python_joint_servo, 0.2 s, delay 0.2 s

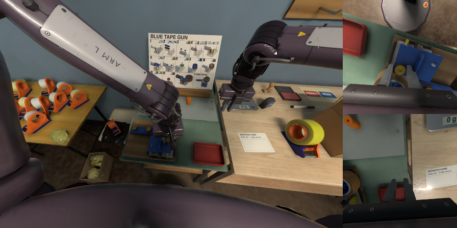R joints 128 39 -125 104 -75 26 -30, 484 -207 1042, 0 0 -100, 0 -100 0, 16. L joints 140 4 -135 126 -32 21 -145, 347 40 959, 0 0 -100, -21 98 0, 30. Torso joints 735. Base. Head 6 53. Camera 130 6 1438, 60 6 -80, 10 -100 0
right.servo_j([2.242, 0.682, -2.173, 1.816, -1.303, 0.453, -0.532])
right.gripper.move(0.016)
left.servo_j([2.438, 0.074, -2.358, 2.200, -0.566, 0.372, -2.539])
left.gripper.move(0.030)
torso.move(0.735)
base.move(0.000, 0.000, 0.000)
head.move(0.099, 0.918)

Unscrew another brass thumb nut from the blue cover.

right.servo_j([2.244, 0.682, -2.172, 1.815, -1.305, 0.456, -0.532])
left.servo_j([2.467, 0.056, -2.381, 2.206, -0.525, 0.382, -2.716])
left.gripper.move(0.014)
torso.move(0.734)
head.move(0.101, 0.918)
